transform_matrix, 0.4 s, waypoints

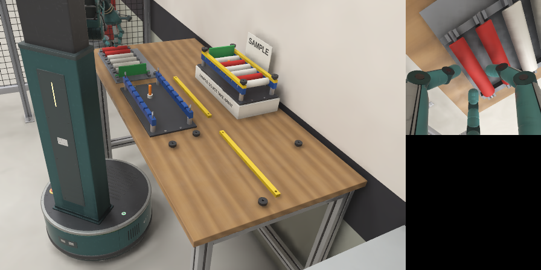R 429 115 48, -13 -14 -98, -96 25 9, 45, tips 0 -31 152, 27 15 153, -27 15 153. Base. Camera -1112 -858 756, 78 24 -57, 33 -94 7
matrix: -0.236 -0.964 -0.126 0.429 -0.958 0.252 -0.135 0.115 0.162 0.089 -0.983 0.048; gripper: 0.045; thumb: 0.000 -0.031 0.152; index: 0.027 0.015 0.153; middle: -0.027 0.015 0.153
base: 0.000 0.000 0.000

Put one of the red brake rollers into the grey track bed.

matrix: -0.237 -0.964 -0.120 0.431 -0.959 0.252 -0.130 0.113 0.156 0.084 -0.984 0.021; index: 0.027 0.016 0.152; middle: -0.027 0.016 0.152
